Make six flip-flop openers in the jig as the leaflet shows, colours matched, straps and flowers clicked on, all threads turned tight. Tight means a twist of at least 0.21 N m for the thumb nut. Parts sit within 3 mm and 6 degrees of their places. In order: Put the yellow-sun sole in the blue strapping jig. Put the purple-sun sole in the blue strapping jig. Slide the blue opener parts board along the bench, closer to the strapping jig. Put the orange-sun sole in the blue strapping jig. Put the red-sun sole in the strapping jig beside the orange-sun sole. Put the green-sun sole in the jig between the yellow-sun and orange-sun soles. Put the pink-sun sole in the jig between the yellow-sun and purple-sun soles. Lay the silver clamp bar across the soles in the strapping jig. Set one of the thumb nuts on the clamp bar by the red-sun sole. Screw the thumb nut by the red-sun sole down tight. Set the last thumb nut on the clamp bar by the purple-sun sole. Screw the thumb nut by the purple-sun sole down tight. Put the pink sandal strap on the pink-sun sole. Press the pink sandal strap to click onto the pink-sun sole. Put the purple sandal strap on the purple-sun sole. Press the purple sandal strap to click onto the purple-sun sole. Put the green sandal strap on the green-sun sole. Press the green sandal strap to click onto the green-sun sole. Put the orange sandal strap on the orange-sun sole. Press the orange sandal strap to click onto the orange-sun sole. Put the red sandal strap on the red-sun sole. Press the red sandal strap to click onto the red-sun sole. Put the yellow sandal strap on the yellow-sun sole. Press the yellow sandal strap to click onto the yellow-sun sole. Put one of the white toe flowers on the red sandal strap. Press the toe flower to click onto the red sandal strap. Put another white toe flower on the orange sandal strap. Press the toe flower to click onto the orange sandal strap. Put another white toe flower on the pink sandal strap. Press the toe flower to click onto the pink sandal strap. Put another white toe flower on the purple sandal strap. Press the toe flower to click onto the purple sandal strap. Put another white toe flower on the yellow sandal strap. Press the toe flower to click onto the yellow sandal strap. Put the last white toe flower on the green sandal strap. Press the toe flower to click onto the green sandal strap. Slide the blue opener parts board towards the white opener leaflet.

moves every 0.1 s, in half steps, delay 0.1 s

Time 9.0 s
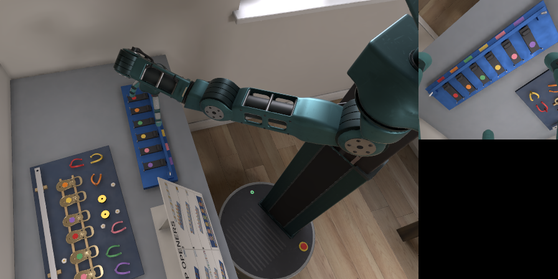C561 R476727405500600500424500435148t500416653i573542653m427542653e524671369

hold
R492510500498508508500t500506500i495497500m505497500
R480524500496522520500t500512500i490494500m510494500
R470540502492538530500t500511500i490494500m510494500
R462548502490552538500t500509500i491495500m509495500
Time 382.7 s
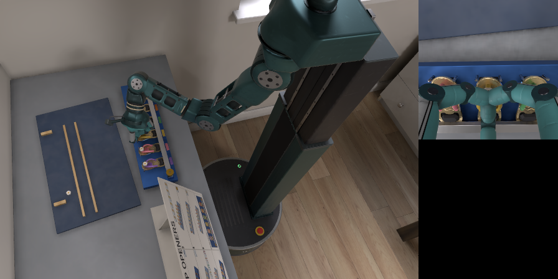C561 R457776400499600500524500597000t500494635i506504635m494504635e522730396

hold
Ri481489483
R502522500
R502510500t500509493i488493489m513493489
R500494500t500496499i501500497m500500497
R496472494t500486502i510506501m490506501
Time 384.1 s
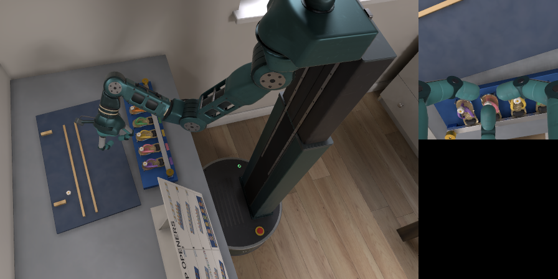C561 R439756382501600500548499588023t500480636i517510636m483510637e509724391

R429474427500536502500
R427478427500536502500
R427480429500536502500
R429482429500536502500
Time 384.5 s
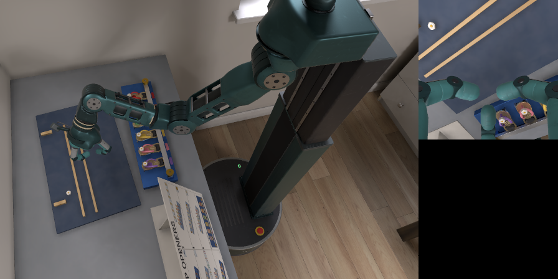C561 R423751367501600500569499572023t500480636i517510636m483510637e498716383

R429482427500536502500
R427484427500538502500
R429486429500536504500
R439490439500530504500
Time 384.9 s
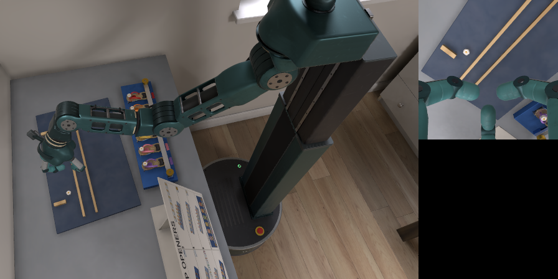C561 R408747351501600500586499551023t500480636i517510636m483510637e488704373

R453494455500520502500
R474496478500510502500
R490498494500504502500
hold
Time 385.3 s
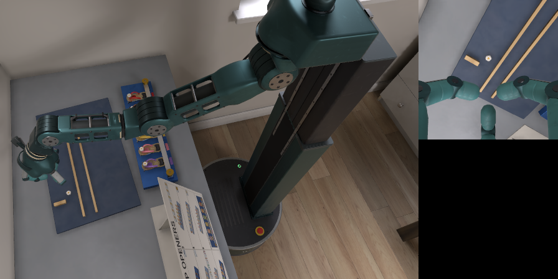C561 R400746343500600500592500540023t500480636i517510636m483510637e480690366

hold
R500502500
R500510500e502510500
R502522500e500522500
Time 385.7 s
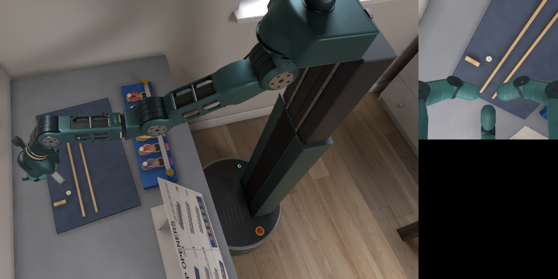C561 R400746343500600500592500540023t500480636i517510636m483510637e480690366

R502534500e500534500
R500544500e500540500
R500552500e500542500
R500550500e500540500
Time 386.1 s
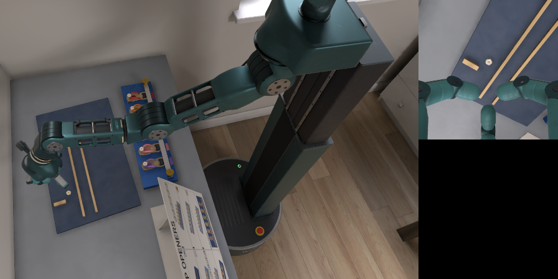C561 R400754343500600500592500540023t500480636i517510636m483510637e481696366

R500540500e500540500
R500536500e500540500
R500538500e500540500
R500538500e500540500
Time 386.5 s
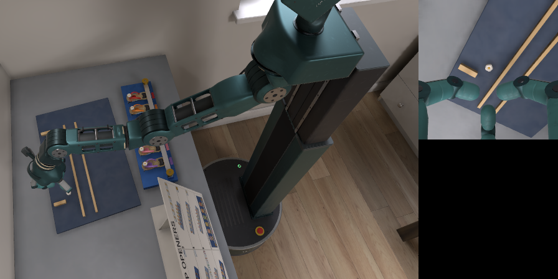C561 R400763343500600500592500540023t500480636i517510636m483510637e481705366

R500542500e500540500
R500538500e500538500
R500536500e500538500
R500538500e500540500
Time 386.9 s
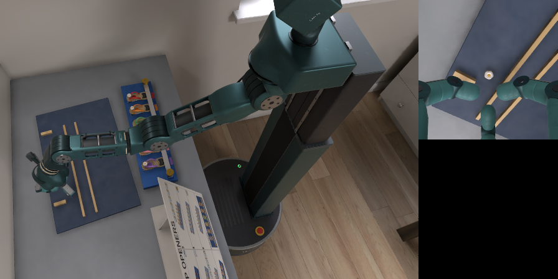C561 R400772343500600500592500540023t500480636i517510636m483510637e481713366

R500540500e500540500
R500536500e500540500
R500522500e500536500
R500510500e500520500
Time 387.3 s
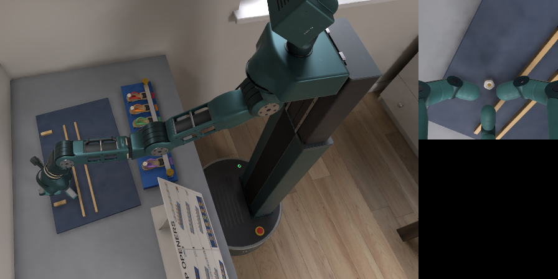C561 R400779343500600500592500540023t500480636i517510636m483510637e481721366

Re500506500
hold
hold
R502518500
R502534500
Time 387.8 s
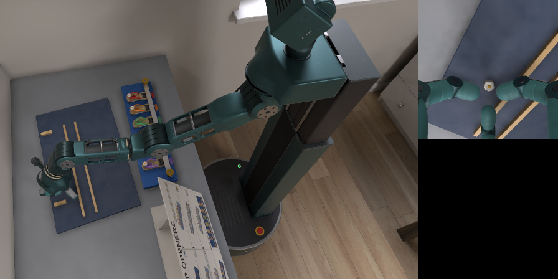C561 R400780343500600500592500540023t500480636i517510636m483510637e481724366

R502540500
R500532500
R500520500
hold
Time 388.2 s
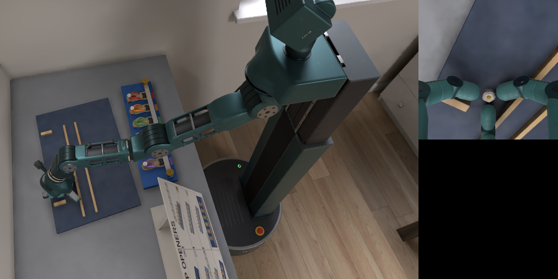C561 R400787343500600500592500540023t500480636i517510636m483510637e481724366

hold
Rt500503500i498499500m502499500
Rt500505500i496498500m504498500
Rt500505500
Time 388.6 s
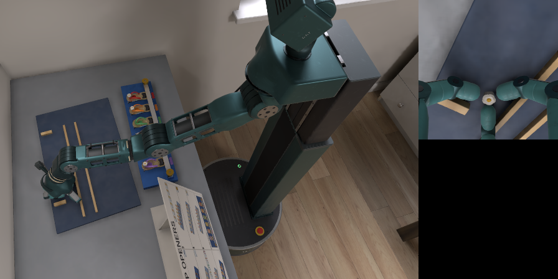C561 R400787343500600500592500540022t500481636i517510636m483510636e480724366

Rt500504500i496498500m504498500
Rt500504500i496498500m504498500
Rt500504500i496498500m504498500
Rt500499499i499499499m501499499
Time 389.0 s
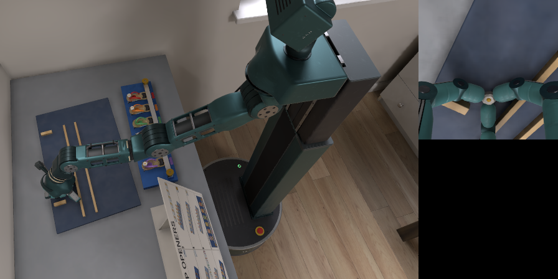C561 R400787343500600500592500540013t500486637i513508637m487508637e480724366

Rt500501498i497498497m503498497
Ri496498496m504498496
Rt500503499i496498498m504498498
hold
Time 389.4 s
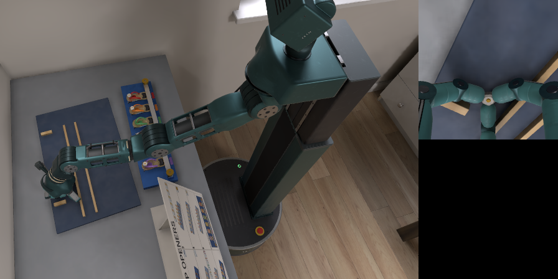C561 R400788343500600500592500540012t500486635i512507635m488507635e480724366

hold
R510482514
R522464532
R539456556500502500500
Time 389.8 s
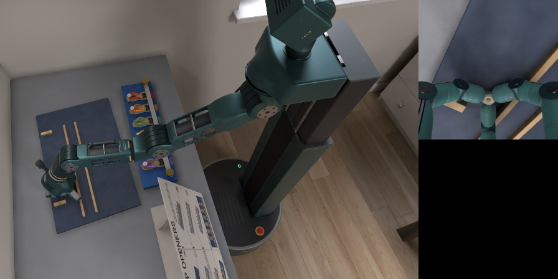C561 R402785345500600500592500540011t500486636i512507636m488507636e481726367

R553462573500504498500
R561470585500504498500
R561478587500504498500
R561484587500504498500
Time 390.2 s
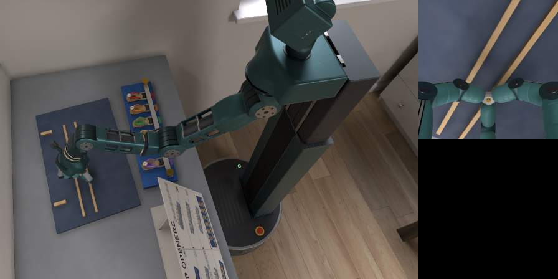C561 R413778360499600500593501538011t500486636i512507636m488507636e490741374

R561486587500504498500
R561488589502504498500
R563490589502504498500
R563492589500504498500
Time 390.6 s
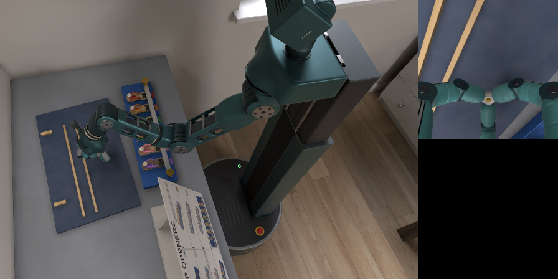C561 R426775378499600500594501535011t500486636i512507636m488507636e498750383

R561494589500504498500
R561494589500504498500
R561494589500504498500
R561496587500504498500
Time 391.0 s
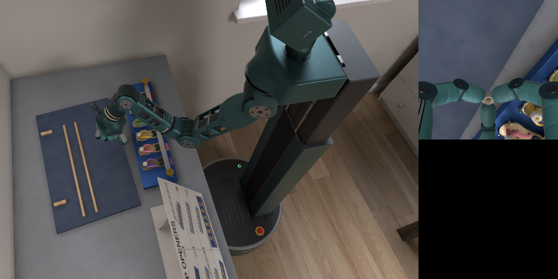C561 R439774397499600500595501532011t500486636i512507636m488507636e506756392

R559498583500504498500
R551498573
R539500556502502500500
R522500530
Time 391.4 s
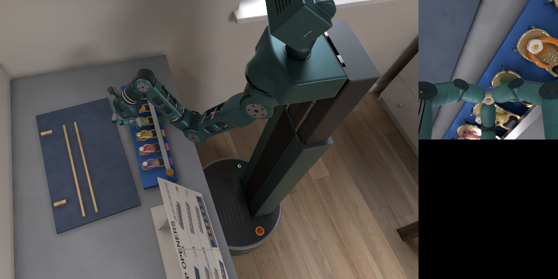C561 R450773413499600500595501530011t500486636i512507636m488507636e513759400

R508500510
R500500500500500498500
hold
R500502500
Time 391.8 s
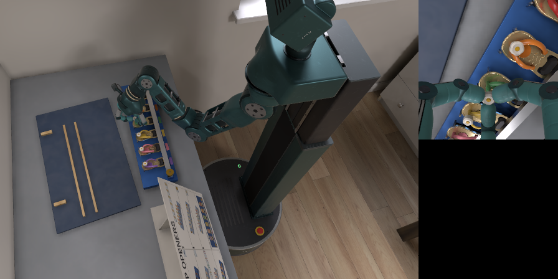C561 R452773416500600500595500530011t500486636i512507636m488507636e515759401

R500508498500494500500
R500516496500490500500
R500520498500492500500
R502520500i497498498m502498498
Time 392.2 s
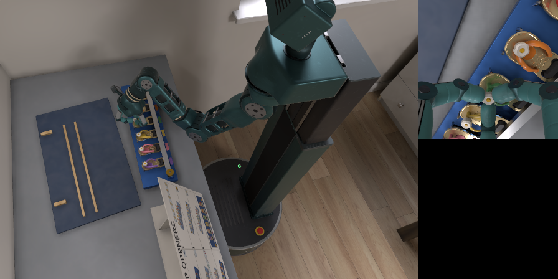C561 R452776415500600500594500534011t500486636i512507636m488507636e515760401

R502514500t500501500i499499500m501499500
Rt500499500i501500500m499500500
Rt500498500i501501500m499501500
Rt500497500i502501500m498501500
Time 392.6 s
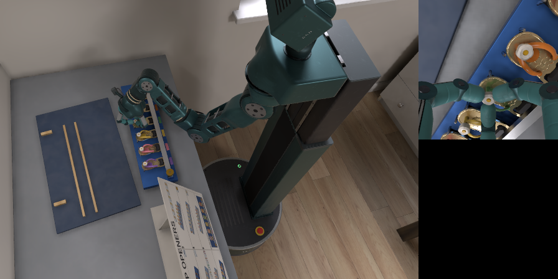C561 R452778415500600500594500534013t500486636i513508636m487507636e517761401

Rt500497500i502501500m497501500
Rt500497500i503502500m497502500
Ri504502501m496502501
R500500500
